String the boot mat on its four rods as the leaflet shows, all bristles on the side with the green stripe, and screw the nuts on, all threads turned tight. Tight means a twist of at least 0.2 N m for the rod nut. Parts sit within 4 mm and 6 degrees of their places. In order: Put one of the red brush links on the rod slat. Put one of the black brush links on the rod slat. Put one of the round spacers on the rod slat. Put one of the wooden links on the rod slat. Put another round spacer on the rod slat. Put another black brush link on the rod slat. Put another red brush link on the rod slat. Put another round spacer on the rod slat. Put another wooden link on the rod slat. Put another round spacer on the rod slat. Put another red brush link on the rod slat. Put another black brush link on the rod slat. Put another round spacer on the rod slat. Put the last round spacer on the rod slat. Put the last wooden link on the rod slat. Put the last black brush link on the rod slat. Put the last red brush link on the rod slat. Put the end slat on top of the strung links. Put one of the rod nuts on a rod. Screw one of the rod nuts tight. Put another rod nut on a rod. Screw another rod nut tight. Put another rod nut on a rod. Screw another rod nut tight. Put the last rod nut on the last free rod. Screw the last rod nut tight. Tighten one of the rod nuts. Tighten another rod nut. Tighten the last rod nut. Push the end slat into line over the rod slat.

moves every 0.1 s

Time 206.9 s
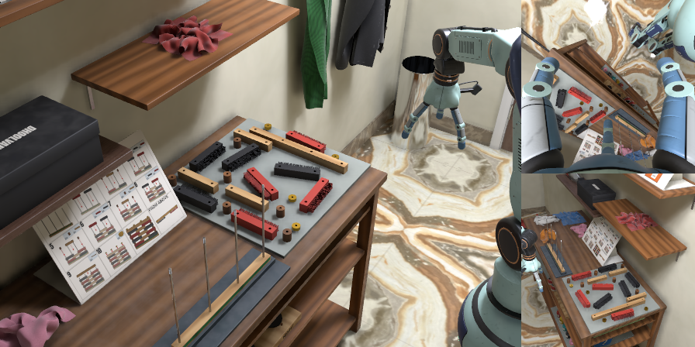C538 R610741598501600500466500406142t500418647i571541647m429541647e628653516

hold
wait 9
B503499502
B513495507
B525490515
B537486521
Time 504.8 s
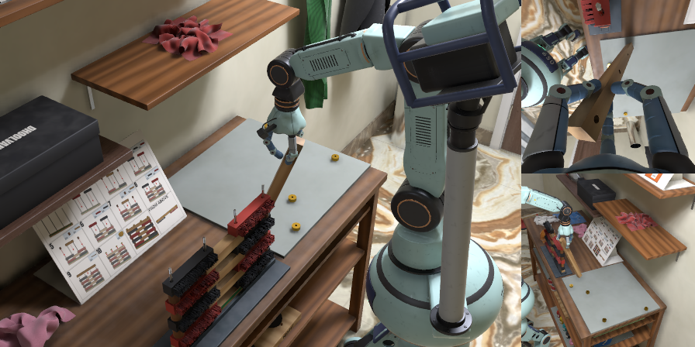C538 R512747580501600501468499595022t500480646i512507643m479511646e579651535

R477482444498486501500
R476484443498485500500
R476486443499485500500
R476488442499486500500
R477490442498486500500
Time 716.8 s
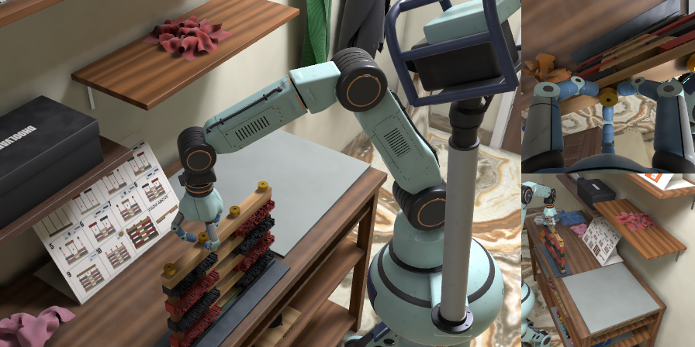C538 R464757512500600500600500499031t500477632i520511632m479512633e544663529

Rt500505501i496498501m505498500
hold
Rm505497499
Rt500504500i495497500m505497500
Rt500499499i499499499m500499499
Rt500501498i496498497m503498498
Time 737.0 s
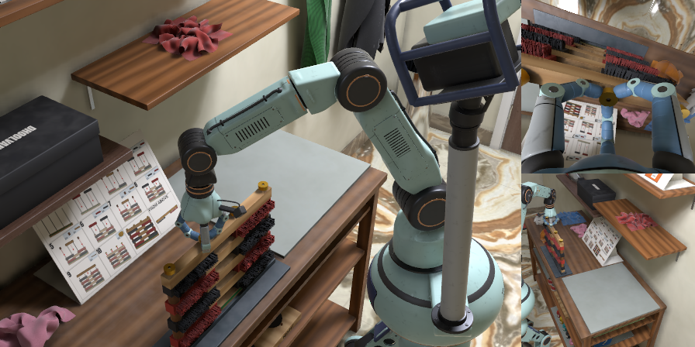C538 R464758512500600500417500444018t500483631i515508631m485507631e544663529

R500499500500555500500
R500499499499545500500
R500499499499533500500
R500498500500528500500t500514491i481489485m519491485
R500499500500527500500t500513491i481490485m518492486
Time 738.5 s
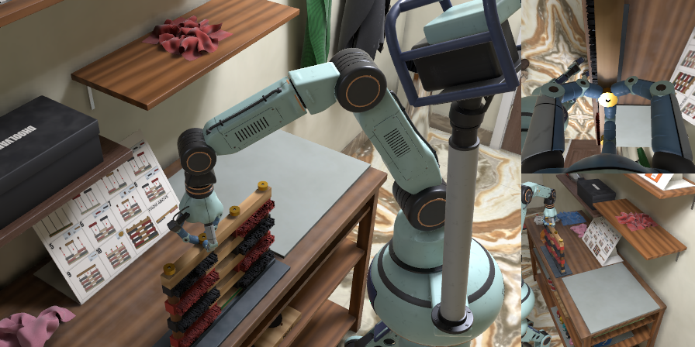C538 R464758512500600500461500592018t500483631i516504631m487511631e543663529

R500499500500528500500t500511493i480497487m514486487
R501499500500527500500t500513491i478496484m516484484
R500499500500527500500t500515490i476496482m518483482
R500499500500527500500m517482482
R501498500500520500500i476498483m517480482
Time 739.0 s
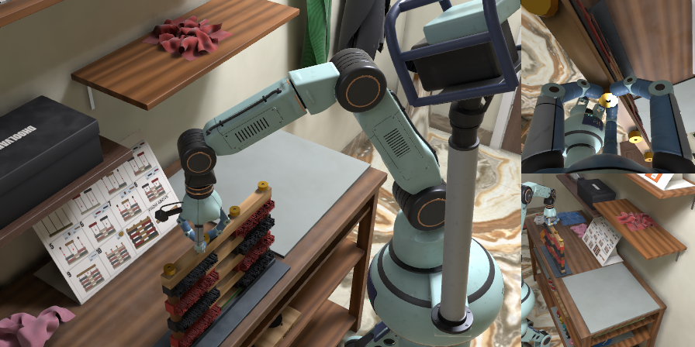C538 R464758512500600500509500600017t500484631i516502631m488513631e543663529

R501498501500513500500m516479482
R500500500500495500500i475500483m515478482
hold
hold
Ri475500482m516478481
hold
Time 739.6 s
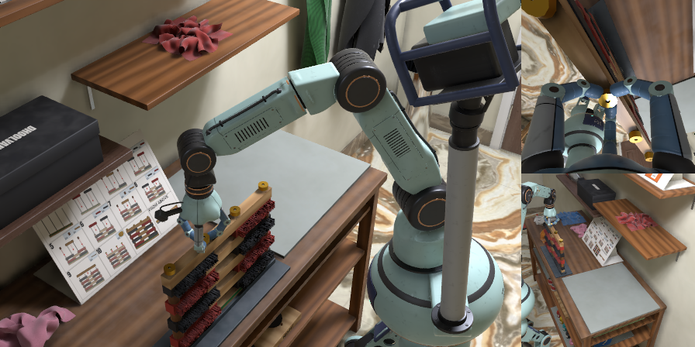C538 R464758512500600500507500600017t500484631i515503631m487512631e543663529

R500499500500503500500i475501483m515477481
R501498501500508500500
R501497501500511500500
R501497500500512500500i475502483m515476480
R501497500500511501500
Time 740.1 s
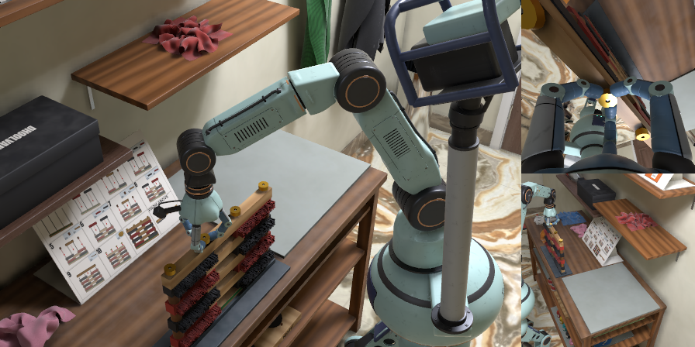C538 R464758512500600500522500598017t500484631i515503631m487512631e543663529

R500497501500508501500i474503483m515475480
R500500500500497500500
R501500500
Ri475504483m515475479
hold
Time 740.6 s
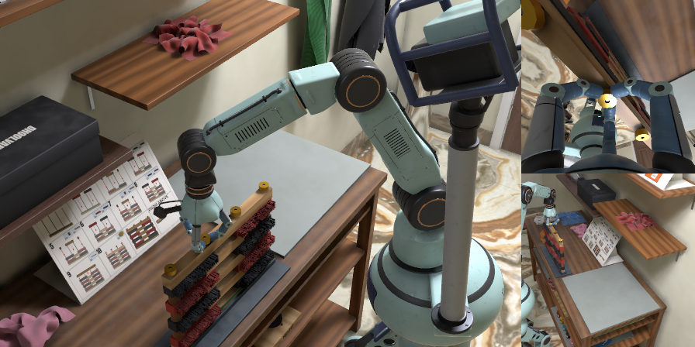C538 R464758512500600500520500598017t500484631i514504630m485511632e543663529

hold
Ri475504484m516475479
Rt500509494i484501491m512484488
Rt500502499i497500499m503497499
R500500501500502500500t500498500i501500500m500501500
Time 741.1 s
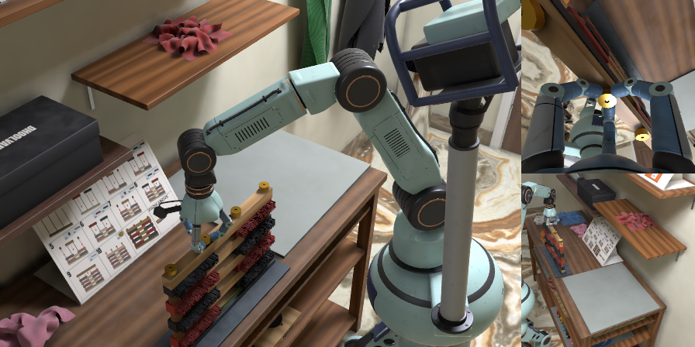C538 R464757512500600500520500598019t500482632i515504631m485512632e543663529

Rt500496500i503502500m498501500
Rt500492501i506506500m493502500
R501500500t500491501i508508500m491502500
Rt500494500i508509501m494501500
Rt500498500i504506501
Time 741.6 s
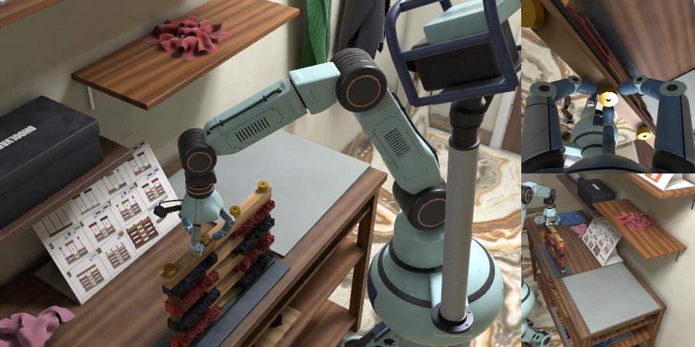C538 R464758512500600500521500598038t500473632i524512632m477514632e543663529

Ri500502501
hold
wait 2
R499495499500499500500
R499490498500497500500
R497487495500492500500
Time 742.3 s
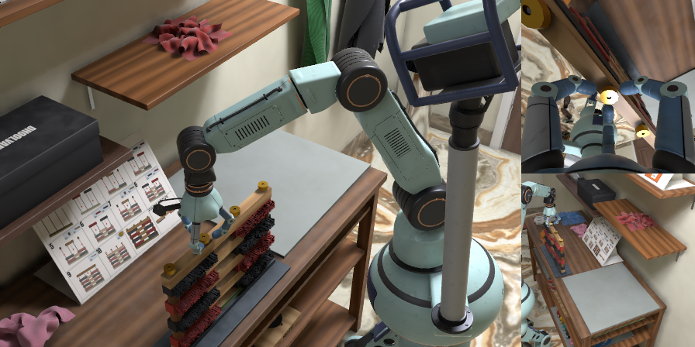C538 R464755511500600500519500598037t500473632i523513632m477514632e544663529

R493485490500485500500
R486490481500473500500
R481496474500462500500
R479499471500457500500
R479500471500456500500
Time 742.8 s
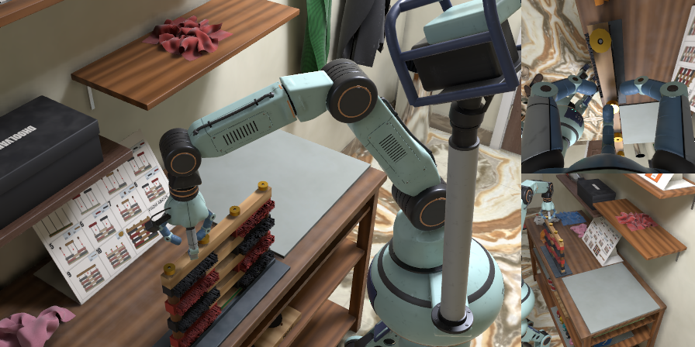C538 R456751501501600501465500593037t500473632i523513632m477514632e537668524

R480501471500457501500
R481503474499462501500
R487509482499473500500
R493514490500485500500
R497512495500493501500
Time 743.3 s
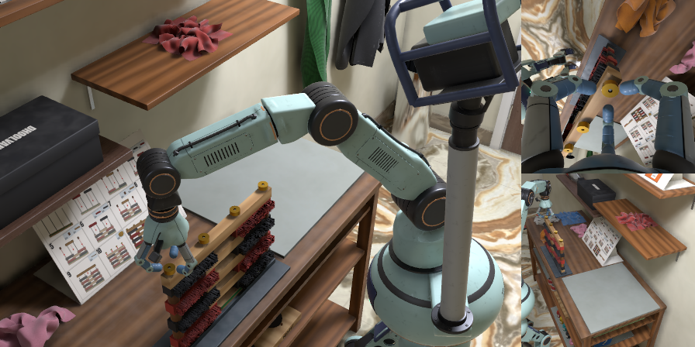C538 R448754489501600501418500557037t500473632i523513632m477514632e528676517

R499509498500497501500
R500505500
hold
hold
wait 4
R499500500
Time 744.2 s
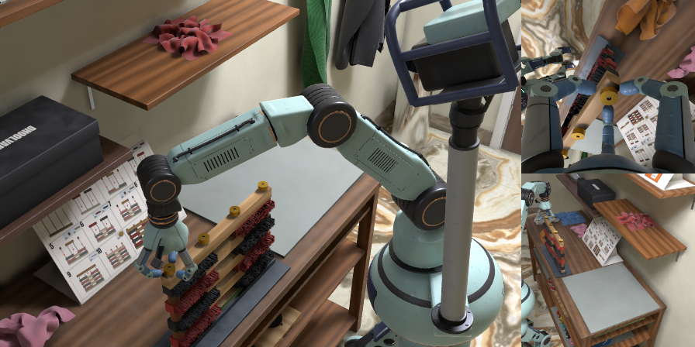C538 R447757489500600501417499555037t500473632i523513632m477514632e528676517

Rt500505500i496498500m504498500
hold
Ri496498500m504498500
Rt500503500i496498500m504497500
Ri496498500m504497500
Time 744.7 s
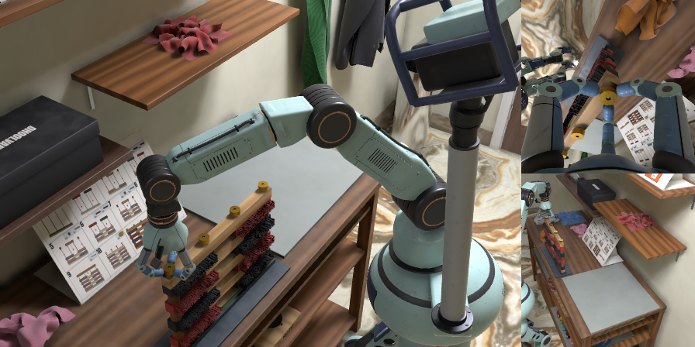C538 R447757489500600501417499555026t500479632i518511632m481511632e528677517

Rt500503500i496498500
Rt500503500i496498500m504498500
Rt500504500i501500500m500500501
Rt500499500i499499500m501500500
Rt500505496i490494493m510495493
Rt500512492i481489486m518490486
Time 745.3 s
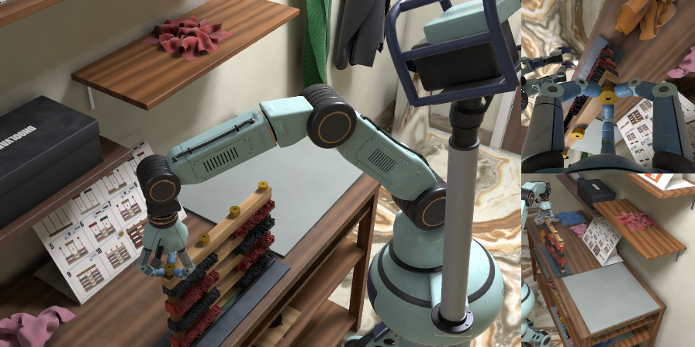C538 R447757489500600501417499555021t500481632i516509633m484509633e528677517

Rt500512492
Ri483491488m516491488
R500500500499505500500
R500500500499510500500
R500500500500511500500t500513492i481491486m517489486
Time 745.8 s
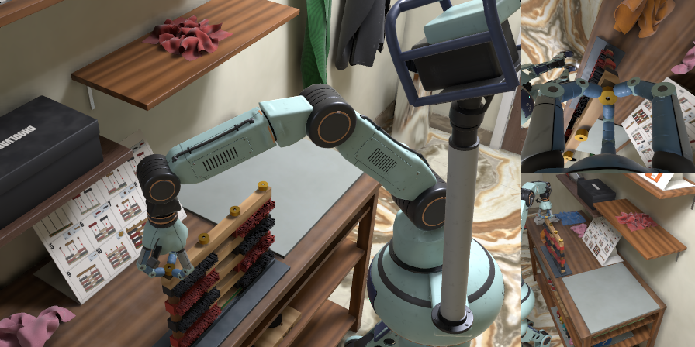C538 R447757489500600500422500563020t500482632i517507632m485510632e528677517

R500500500500511500500t500514490i478490483m519487484
R500500500500512500500t500516488i476490480m521486481
R500499500500512500500t500516489i476491481
R500499499499512500500m519484482
R500499499499511500500i475492481
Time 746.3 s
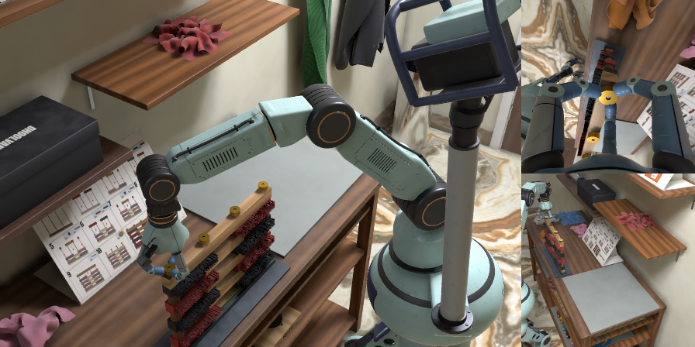C538 R447757489500600500437500578020t500482632i517506632m487512631e528677517

R499499499500509500500
R499499499500506500500m517482482
R500499499499505501500
R500499499499505501500
R500499499500505500500i476492481m516480482
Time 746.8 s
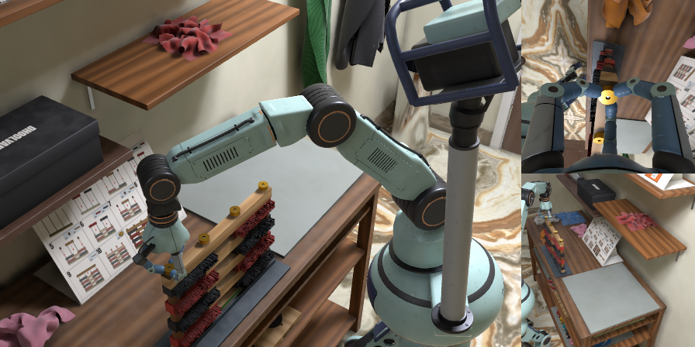C538 R447757489500600500446500584019t500482632i516507632m488512631e528677517

R499499499500504500500
R499499499499504500500
R500499499499505500500
R500500500500499500500i475493481m515478482
hold
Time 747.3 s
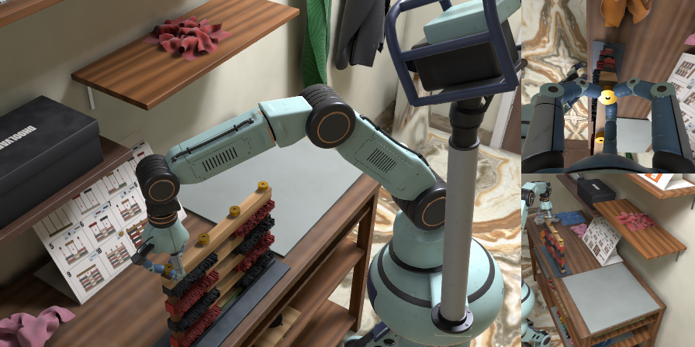C538 R447757489501600500447500585019t500482632i515508632m488512631e528677517

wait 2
Rm514477481
R500500499500502500500
R500499498500505501500
R500499498499506501500
hold
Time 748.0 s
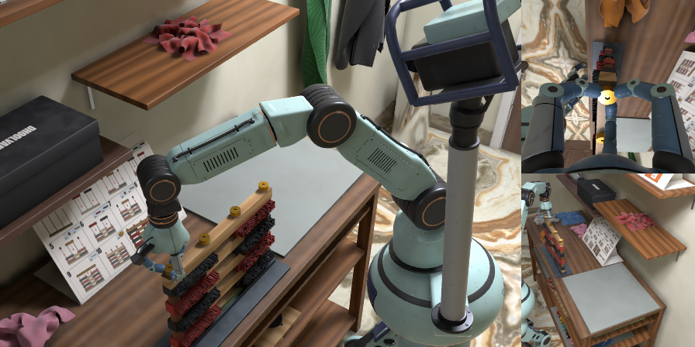C538 R448757489500600500450500587019t500482632i514508632m488512631e528677517

Ri477492482m514476481
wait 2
R500500500500500500500t500516488i477493482m513475481
hold
R500500499
hold
R500500500500500500500
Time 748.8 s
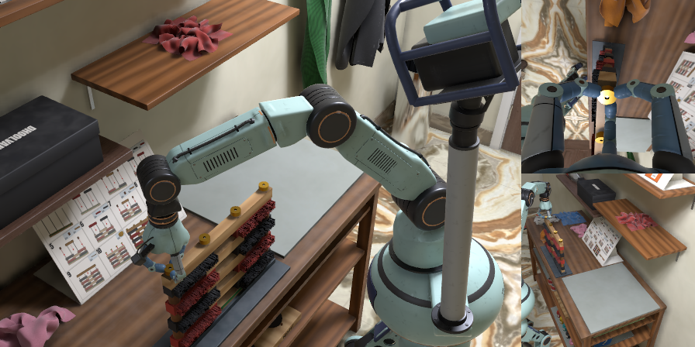C538 R448757489500600501449499586018t500481632i514509632m488512631e528677517

Ri478493483m512475481
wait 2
Rt500513492i485494489m512482487
Rt500504498i495498497m503495497
Rt500499500i501500500m499501500
Rt500497500i502501500m497502500
Rt500494500i505503500m494503500
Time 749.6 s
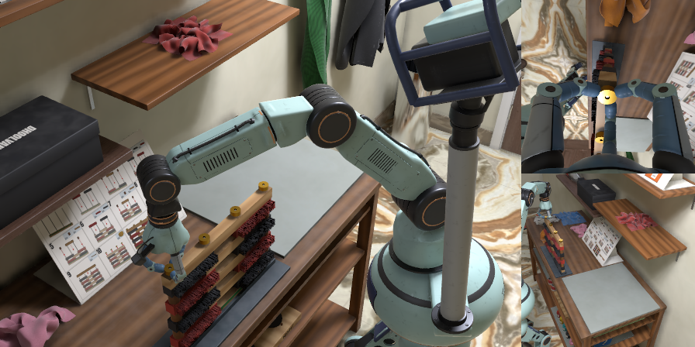C538 R448757489500600501448499586022t500479632i516510632m487512631e528677517

Rt500492501i508504500m490503501
Rt500495500i509504500m492501501
Rt500499500i505502500
Ri501500500
Rm499499500
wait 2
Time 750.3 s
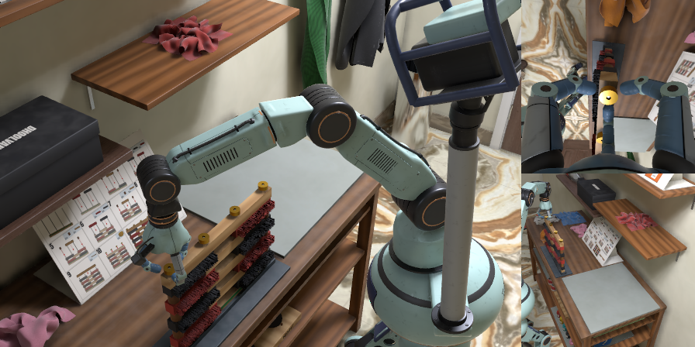C538 R448757489500600501449499586037t500473632i523513632m478513632e528677517

R501495501500501500500
R503489503499502500500
R508486511499500500500
R514486520500497500500
R521491530500494500500
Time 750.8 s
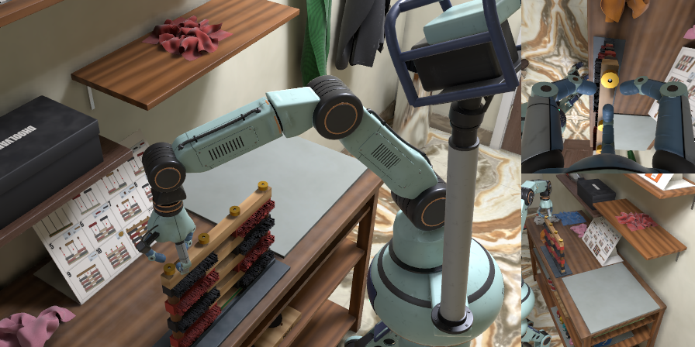C538 R450753492500600500449500586036t500474632i523513632m477513632e532672520

R526497537500493500500
R528500539500493500500
R528500539500492500500
R528500538501492500500
R529500539501492499500
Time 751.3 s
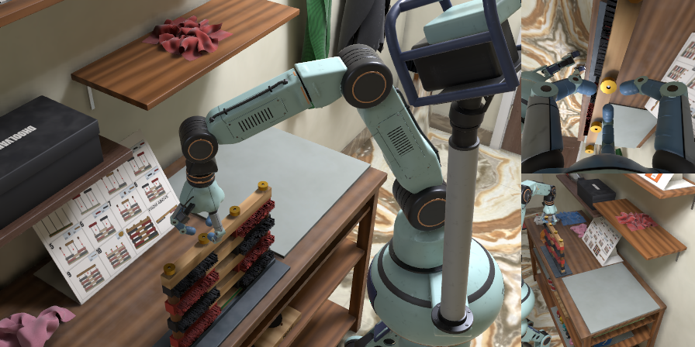C538 R464751513499600499438500578036t500474632i523513632m477513632e548661531

R529500539501492499500
R528500540501492500500
R528500540500492500500
R528500539500492499500
R528499539501492499500
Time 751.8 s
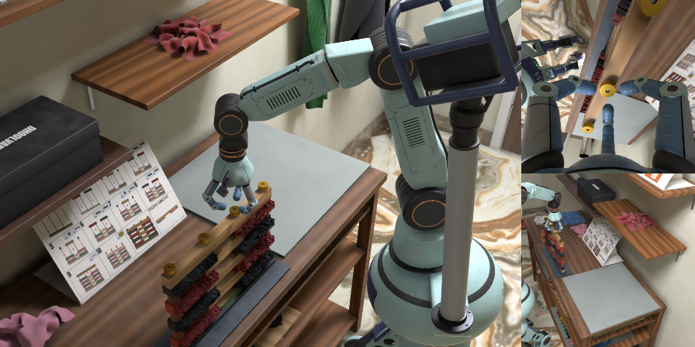C538 R482751537500600499425500566036t500474632i523513632m477513632e563655537

R528500539501493500500
R527501538501493500500
R524502535501493499500
R518508526501495499500
R512513517501497500500
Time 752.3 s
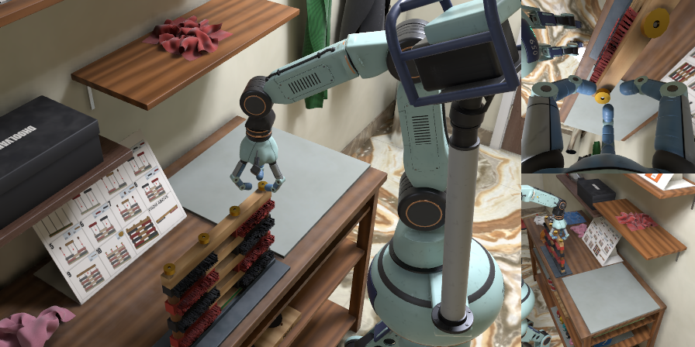C538 R496753556500600499417500556036t500474632i523513632m477513632e572652538

R506513509501498500500
R503510504
hold
R500501500
hold
hold
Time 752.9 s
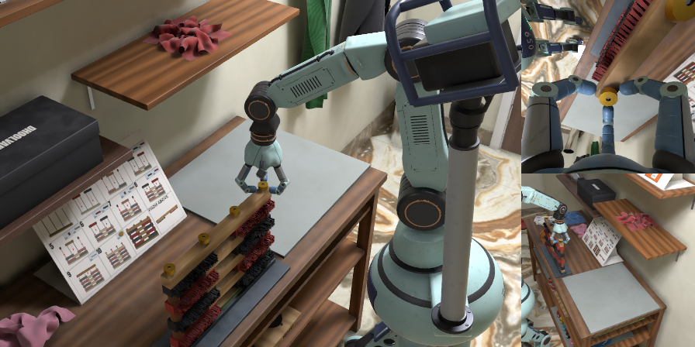C538 R497757559500600500416500555036t500474632i523513632m477513632e572652538

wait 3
R500500501
Rt500505500i496498500m504498500
hold
Rm504498500
Rt500503500i496498500m504498500
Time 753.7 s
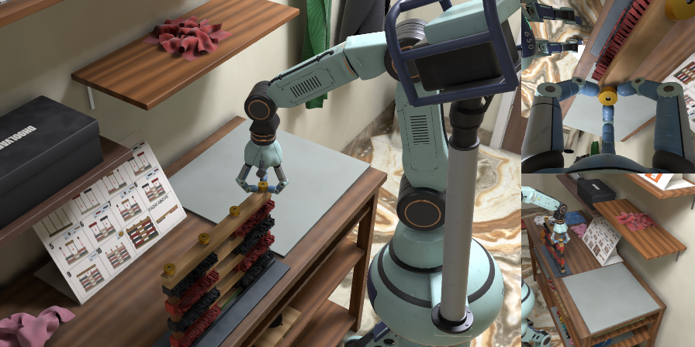C538 R497757559500600500416500555028t500478632i520511632m481511632e571652539

Rm504498500
Rt500503500i496498500m504497500
Rt500503500i496498500m504497500
Rt500504500i499499500m499500500
Rt500505497i492495495m509495494
Rt500511492i484491487m517490486
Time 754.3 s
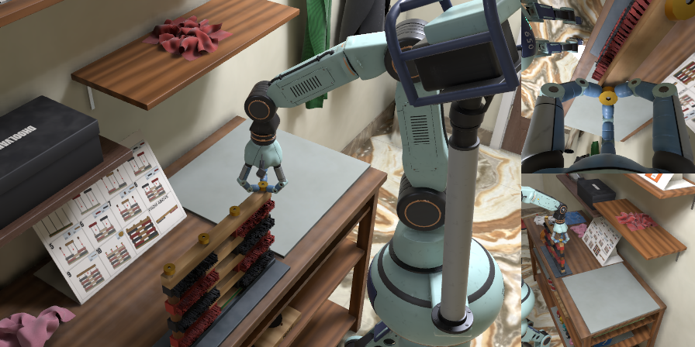C538 R497757559500600500416500555020t500482632i516509632m484509632e571652539

Ri484490487m518490486
R499500500500505500500m516491488
R500499500500509500500i485491489m516492489
R500499500499511500500t500511493i483491488m516492488
R499499499499512500500t500513492i481491486m518490486
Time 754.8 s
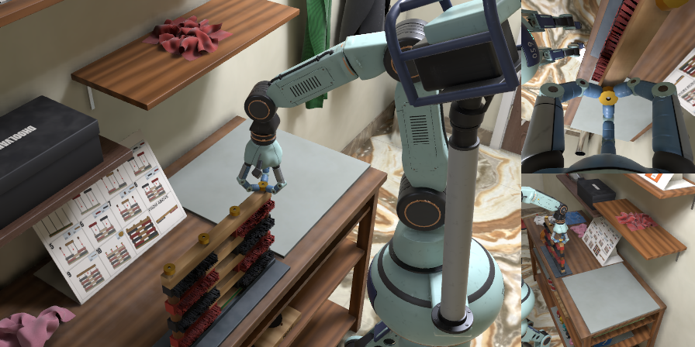C538 R498757559500600499424500565018t500482631i516507631m487509631e571652539

R499499499500512500500t500514490i478490483m519488484
R499499499500512500500t500515489i477490482m519487483
R499499499500512500500
R499499499500512500500
R499499499500509500500
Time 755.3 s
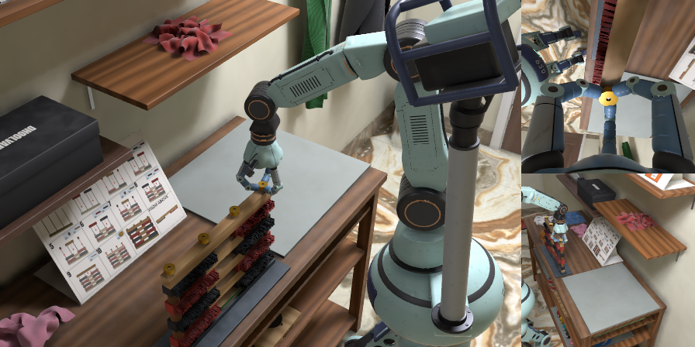C538 R497757559500600499440501580018t500483631i516505631m488511631e571652539

R500499500501505500500i476493482m518484483
R500499500501504500500t500511492i481497487m514486487
R500499500500504500500t500509494i482499490m512487490
R500499500499504500500t500511493i480498488m514485487
R500499500500505500500t500513491i478497485m516484484
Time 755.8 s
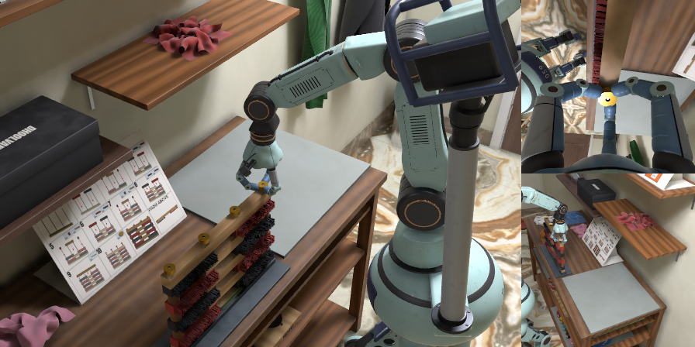C538 R497757559500600500446500584018t500483631i516505631m487511631e571652539

R500499500500508500500t500515490i476496483m518482482
R501499500500510500500
R501499501500512500500i476497483
R501499501500512500500i476498483m517480481
R501499501500509500500
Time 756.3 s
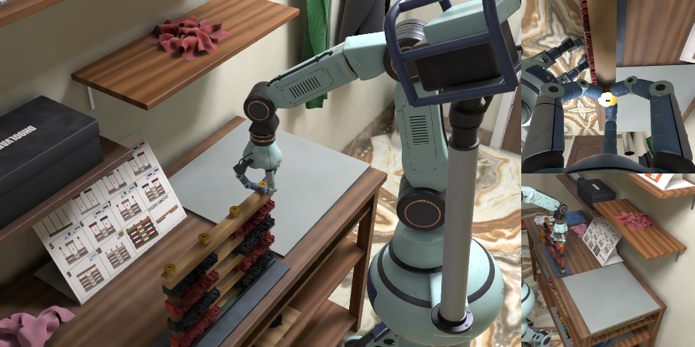C538 R497757559500600500461500592017t500483631i516503630m488512631e571652539

R501499501500506500500
R501499501499505500500i475501483m516478481
R501499501499504500500
R501499501500504500500
R501499501500505501500i475502483m515477480
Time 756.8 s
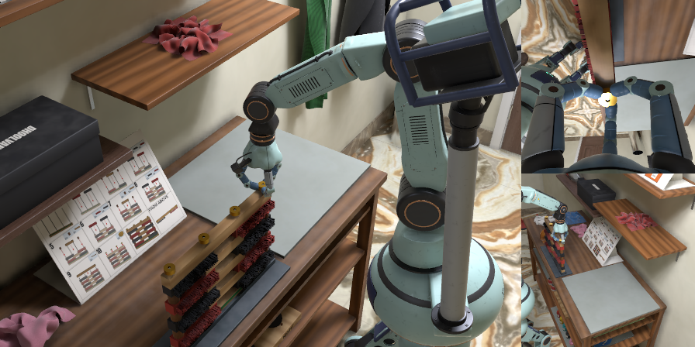C538 R497757559500600500470500595017t500483631i516503630m488512631e571653539

R501499501500505501500
R501499501500505500500i475503483m515476481
R501499501500505500500
R500500500500500500500
Ri474504484m514475481
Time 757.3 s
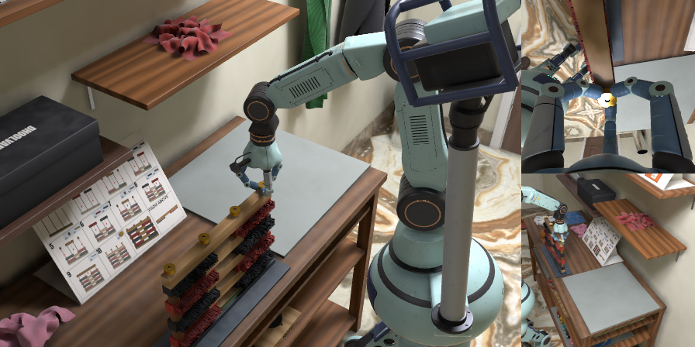C538 R497757559500600500472500596017t500483631i515504630m487512631e571652539

hold
hold
hold
R502499501500504500500
R502498502500506500500i475504484m516476480
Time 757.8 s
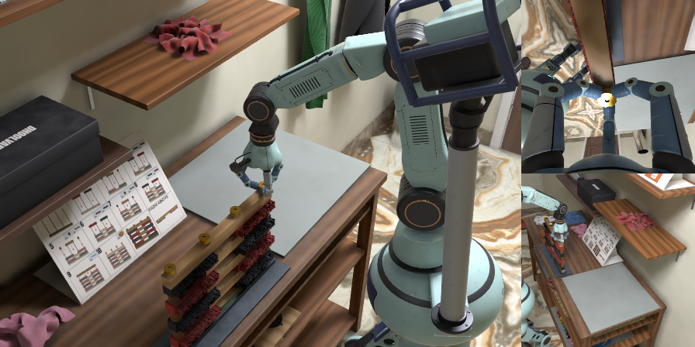C538 R497757559500600500475500597017t500483631i514505630m485510632e571652539

R502499502499505501500
hold
hold
R502499502500504500500
R502499502500506500500
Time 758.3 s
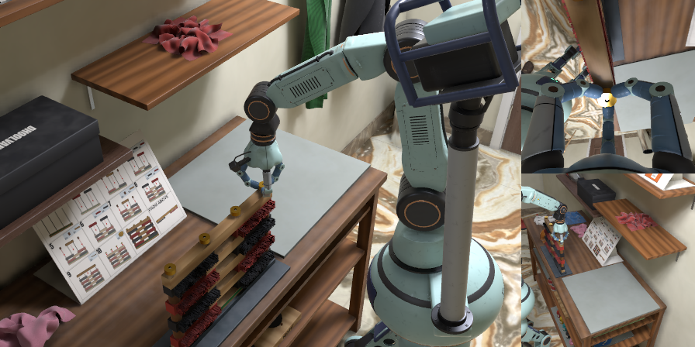C538 R497757559500600500479500598017t500483631i514505631m485509632e571652539

R501499501500505500500
hold
hold
R500500500500500500500
hold
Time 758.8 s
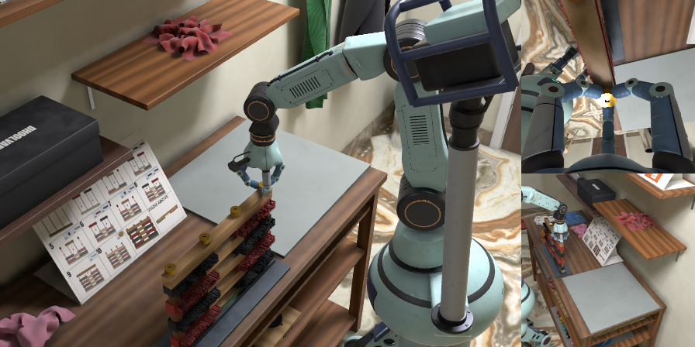C538 R497757559500600500480500598017t500483631i514506630m484509632e571652539

hold
Rt501514491i476504485m517476480
Rt500512492i479500486m519481481
Rt500505497i492499496m508490494
Rt500499500i501500500m501500500
Rt500497500i502502500m498501500
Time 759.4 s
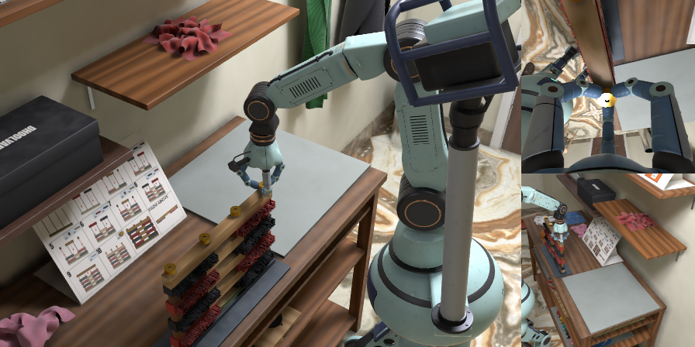C538 R497757559500600500481500598019t500482631i515505631m484510632e571652539

Rt500496500i503503500m496502500
Rt500492501i506507501m493503500
Ri507508501m493503500
Rm496502500
Ri502503500m499500500
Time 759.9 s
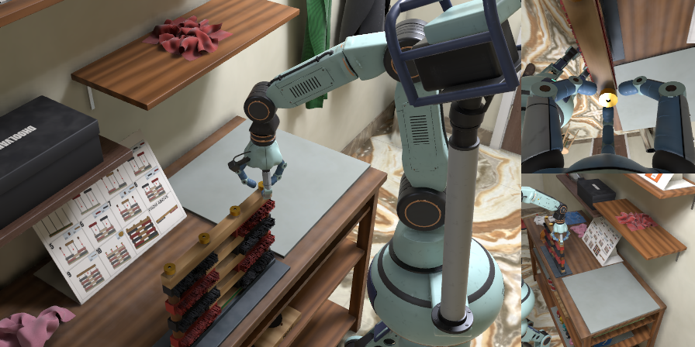C538 R497757559500600500481500598037t500474632i523513632m476514632e571652539

hold
Ri500499500
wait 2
R501494500
R500488499500499500500
R495486492500492500500
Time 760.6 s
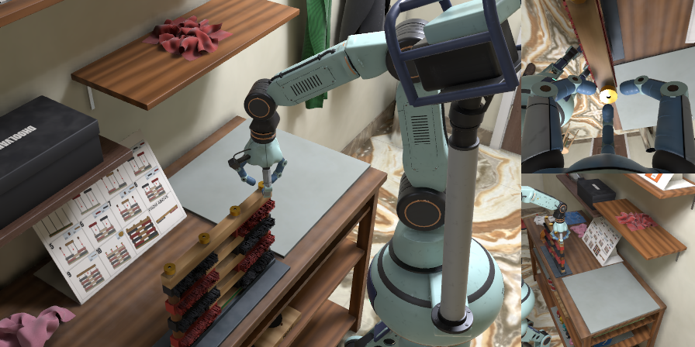C538 R497755559500600500481500598037t500473632i523513632m477513632e572652538

R488487483500483500500
R481492473500473500500
R475497466500465500500
R474501464499463500500
R476503465499465500500
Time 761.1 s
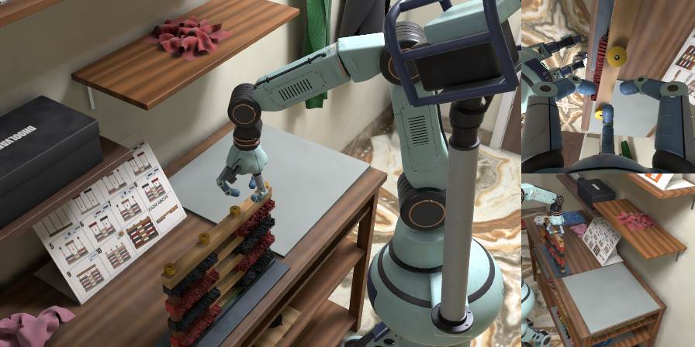C538 R488751546500600500440500580037t500473632i523513632m477513632e566654537

R483508475499475501500
R490513486499486501500
R495513494500493500500
R498509498500498500500
R500505500
